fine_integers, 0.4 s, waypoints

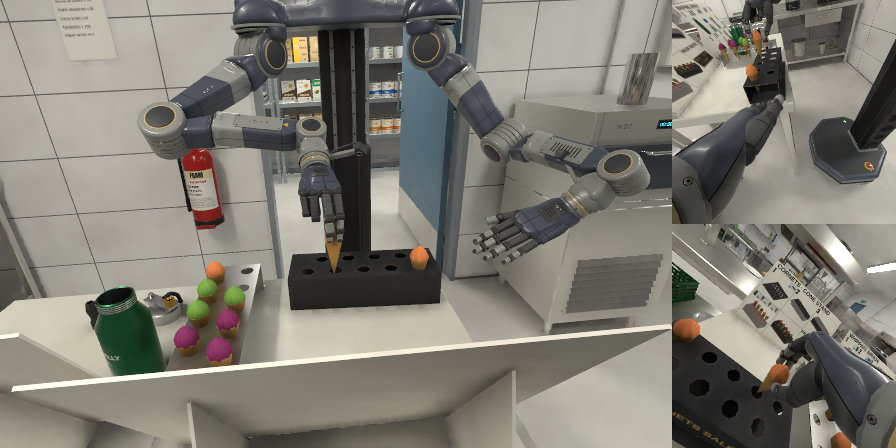R 452 -73 143, 38 2 -92, 92 9 38, 27, tips 15 25 124, 24 67 126, 6 67 125, -10 43 57, -22 41 52. L 383 320 57, -44 -14 -89, -25 97 -3, 29, tips 55 -104 74, 27 -141 100, 5 -154 102, -17 -145 97, -40 -123 85. Base. Camera 1067 -94 434, -91 4 -40, 7 100 -4
45152,-7271,14316,19142,20984,3987,2712,1507,2466,12428,2389,6694,12574,609,6661,12496,-963,4260,5722,-2162,4137,5244,38338,31981,5653,3249,-26441,1252,2853,5512,-10379,7446,2667,-14114,10003,453,-15350,10179,-1747,-14473,9702,-4031,-12306,8486,0,0,0

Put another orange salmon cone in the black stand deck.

45157,-7173,10120,19056,20932,4049,1242,1507,2966,12328,2389,6394,12474,609,6561,12496,-970,4279,5704,-2134,4143,5255,38353,31993,5641,3248,-26442,1256,2835,5515,-10375,7448,2704,-14340,9694,481,-15293,10214,-1751,-14503,9676,-4027,-12309,8481,6,3,0
